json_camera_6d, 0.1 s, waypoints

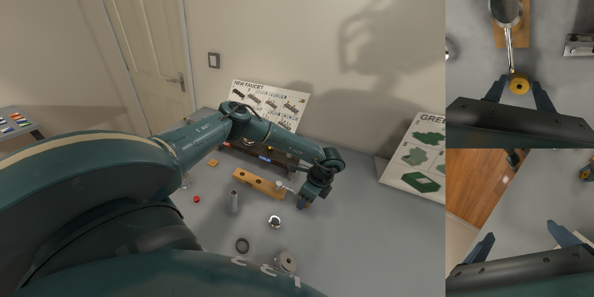R 494 138 55, 0 76 65, -31 -62 72, 110. L 303 194 570, 0 76 64, 73 -44 52, 55. Base. Head 47 40. Camera 534, 0 -77 -64
{"right": {"position": [0.494, 0.138, 0.055], "rotation": [-0.951, 0.198, -0.238, -0.310, -0.617, 0.723], "gripper": 0.110}, "left": {"position": [0.303, 0.194, 0.570], "rotation": [-0.682, -0.470, 0.560, 0.732, -0.441, 0.520], "gripper": 0.055}, "base": [0.000, 0.000, 0.000], "head": [0.823, 0.700]}

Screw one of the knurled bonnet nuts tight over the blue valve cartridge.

{"right": {"position": [0.493, 0.138, 0.055], "rotation": [-0.951, 0.198, -0.238, -0.310, -0.617, 0.723], "gripper": 0.110}, "left": {"position": [0.302, 0.194, 0.570], "rotation": [-0.686, -0.470, 0.555, 0.727, -0.444, 0.524], "gripper": 0.047}, "base": [-0.001, 0.000, 0.000], "head": [0.821, 0.699]}
